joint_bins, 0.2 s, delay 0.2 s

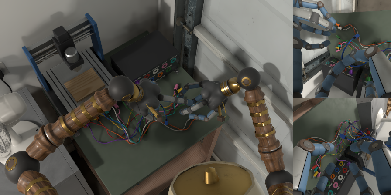R joints 33 36 -39 105 73 -103 -2, 675 -71 1034, 3 74 -67, 73 45 52, 62, tips 0 -41 179, 41 0 179, 0 41 179, -41 0 179. L joints 45 72 -74 118 76 -81 53, 668 47 1110, 26 -44 -86, -91 17 -37, 0, tips 0 14 160, 130 0 171, 0 -3 161, -122 0 175. Torso joints 355. Base. Camera 4 114 2301, 50 -2 -87, -9 -100 -3

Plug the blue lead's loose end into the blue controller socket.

128 128 128 128 128 128 128 81 128 128 128 128 128 128 128 128 128 128 128 128 128 128 128 128 128 128 128 0 128 128 128 128 128 128 128 128 128 128 128 128 128 128 128 128
